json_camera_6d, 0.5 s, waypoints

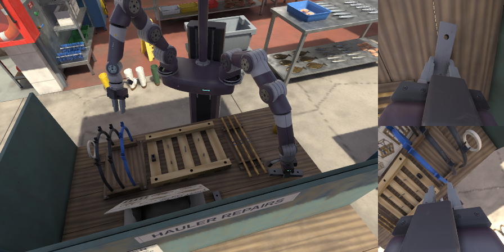R -366 -84 1031, -7 86 50, -93 -23 27, 32. L 519 249 1051, 30 65 70, -7 75 -66, 34. Base. Camera 1033, -5 -66 -75
{"right": {"position": [-0.366, -0.084, 1.031], "rotation": [-0.354, 0.450, -0.820, -0.933, -0.234, 0.274], "gripper": 0.032}, "left": {"position": [0.519, 0.249, 1.051], "rotation": [0.951, -0.151, -0.269, -0.068, 0.747, -0.661], "gripper": 0.034}, "base": [0.000, 0.000, 0.000]}

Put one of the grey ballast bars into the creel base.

{"right": {"position": [-0.368, -0.085, 1.032], "rotation": [-0.355, 0.449, -0.820, -0.933, -0.233, 0.276], "gripper": 0.032}, "left": {"position": [0.435, 0.188, 1.036], "rotation": [0.877, 0.075, -0.474, -0.384, 0.701, -0.600], "gripper": 0.024}, "base": [0.000, 0.000, 0.000]}
